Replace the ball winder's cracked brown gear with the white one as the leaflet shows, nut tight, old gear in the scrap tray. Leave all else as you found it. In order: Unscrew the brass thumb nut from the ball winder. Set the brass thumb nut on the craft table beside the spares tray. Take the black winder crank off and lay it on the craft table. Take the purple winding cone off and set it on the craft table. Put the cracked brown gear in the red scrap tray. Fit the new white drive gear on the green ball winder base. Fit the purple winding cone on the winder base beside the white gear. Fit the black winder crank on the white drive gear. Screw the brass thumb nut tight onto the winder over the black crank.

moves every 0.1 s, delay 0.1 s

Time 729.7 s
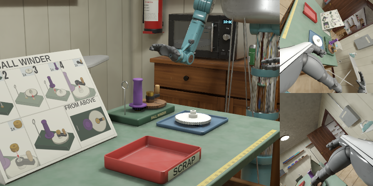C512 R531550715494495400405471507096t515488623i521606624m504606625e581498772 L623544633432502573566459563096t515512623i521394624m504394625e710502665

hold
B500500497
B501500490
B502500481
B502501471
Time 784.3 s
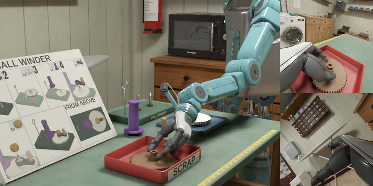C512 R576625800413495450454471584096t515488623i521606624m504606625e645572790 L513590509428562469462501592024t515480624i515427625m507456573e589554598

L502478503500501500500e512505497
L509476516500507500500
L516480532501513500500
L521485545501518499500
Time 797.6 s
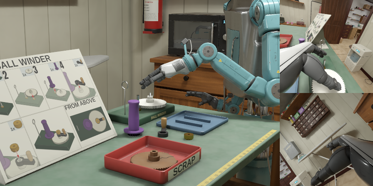C512 R576625800413495450454471584096t515488623i521606624m504606625e645572790 L513567623432561541553503585087t515503624i521403627m504399625e623575615

L501496435501485502500t500488500i500504498m500512500e503493485
L501496434501485501500t500493500i500506499m500512500
L502497434501485501500t500496500i500509499m500505500
L501497436501485501500t500498500i500504500m500505500
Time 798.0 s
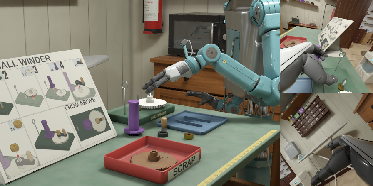C512 R576625800413495450454471584096t515488623i521606624m504606625e645572790 L513566595424559528535501594062t515490624i521412625m505415625e622572609

L501497442501486501500i500504500
L501497450501488502500t500495500e492494491
L501498462500491501500t500499500
L501498474500493501500t500501500
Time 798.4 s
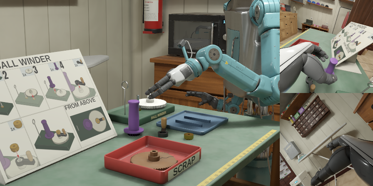C512 R576625800413495450454471584096t515488623i521606624m504606625e645572790 L512565572419557515518500598055t515487624i521417625m505418625e619570606

L500499486
hold
hold
hold
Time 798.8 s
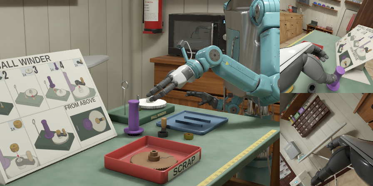C512 R576625800413495450454471584096t515488623i521606624m504606625e645572790 L512564567418557511513500599056t515489624i521417625m505418625e618570605

L492507502
L484514503
L480517503
L481516502
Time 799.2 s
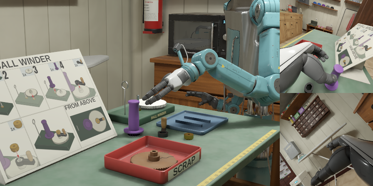C512 R575625800413495450454471584096t515488623i521606624m504606625e645572790 L507569568419557511513500599056t515489624i521417625m505418625e614570607

L483514501
L484513502
L486512502
L489509502
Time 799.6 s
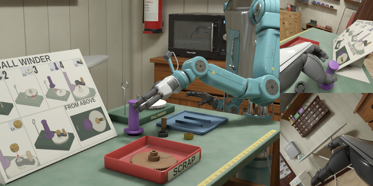C512 R576625800413495450454471584096t515488623i521606624m504606625e645572790 L500574569419557511513500599056t515489624i521417625m505418625e609571610

L494505501
hold
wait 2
Lt500494500i500506500m500505500
Lt500489500i500511500m500511500
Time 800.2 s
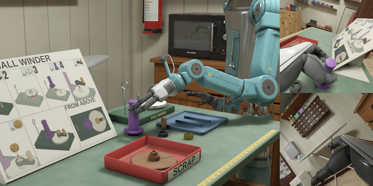C512 R576625800413495450454471584096t515488623i521606624m504606625e645572790 L499576569418557511513500599056t515489624i521418625m505418625e607571611

Lt500488500i500512500m500512500
Lt500489500i500512500m500512500
Lt500491500i500505500m500505500
Lt500497500i500505500m500505500
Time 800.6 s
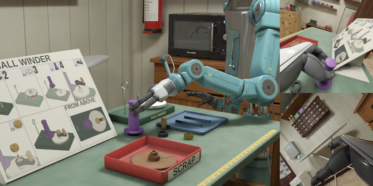C512 R576625800413495450454471584096t515488623i521606624m504606625e645572790 L499576569418557511513500599028t515476624i521432626m505432625e607571611

Lt500498499i500503499m500501499
Lt501491497i500508498m500504498
Lt502483495i500511497m500505498
Lt502482495i500511497m500506498
